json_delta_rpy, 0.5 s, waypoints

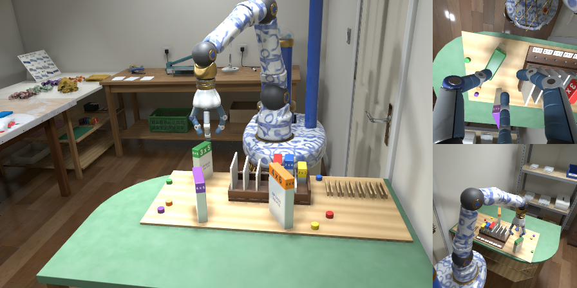R 397 -199 183, 0 -1 -100, 36 93 -1, 49, tips 0 -34 146, 27 16 146, -27 16 146. Base. Camera 1473 51 596, -91 -19 -38, -18 98 -5

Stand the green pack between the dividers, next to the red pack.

{"arm": {"position": {"x": -5.7, "y": -21.6, "z": -20.0}, "rotation": {"roll": 0.5, "pitch": 0.0, "yaw": -2.4}, "grip": 0.39, "thumb": {"thumb_x": 0.0, "thumb_y": -1.8, "thumb_z": 1.0}, "index": {"index_x": 3.7, "index_y": 1.8, "index_z": 0.9}, "middle": {"middle_x": -4.0, "middle_y": 2.1, "middle_z": 0.9}}, "base": {"forward": 0.0, "left": -0.1, "turn_left": 0.0}}
